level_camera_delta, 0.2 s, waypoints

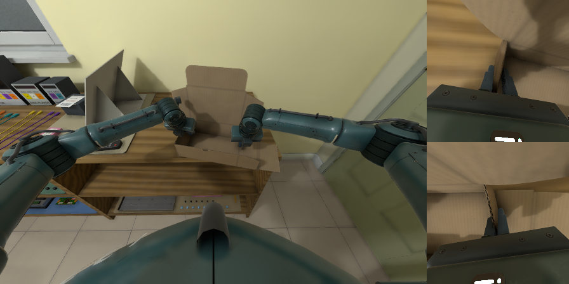R 123 445 432, 0 94 35, 100 0 -1, 2. L -116 423 484, 10 87 49, 98 0 -20, 18. Base. Head 0 45. Camera 1262, 0 71 71, 100 0 0

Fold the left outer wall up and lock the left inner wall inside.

R499517498498499500498 L497505504500499501482 B500500500
